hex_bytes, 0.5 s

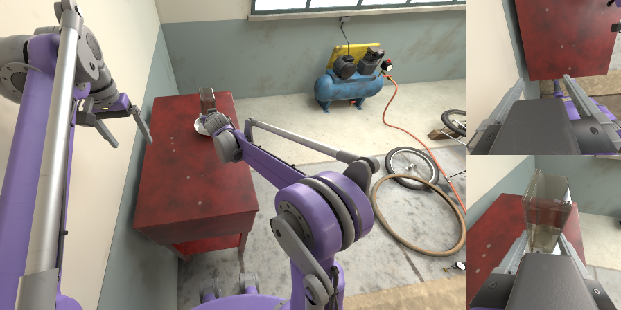R -102 545 630, -24 50 83, 97 4 26, 58. L -274 387 339, 0 100 0, 99 0 15, 80. Camera 676, 0 80 60, 100 0 0

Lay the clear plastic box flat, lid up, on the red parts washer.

7F78904C37BA4B6AA2C49800800800800800800000
